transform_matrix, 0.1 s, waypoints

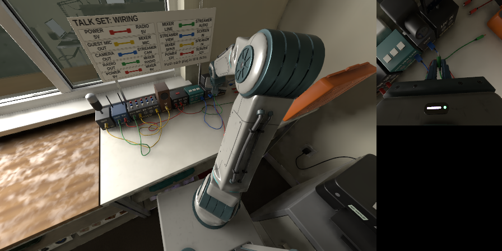R 550 -226 113, 41 -27 -87, -54 -84 1, 11. Base. Camera -3 125 548, 62 -21 -75, -32 -95 0
matrix: 0.734 -0.539 0.413 0.550 -0.466 -0.842 -0.271 -0.226 0.494 0.006 -0.869 0.113; gripper: 0.011
base: 0.000 0.000 0.000

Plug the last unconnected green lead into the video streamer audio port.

matrix: 0.865 -0.080 0.495 0.568 -0.066 -0.997 -0.046 -0.147 0.497 0.007 -0.867 0.086; gripper: 0.000
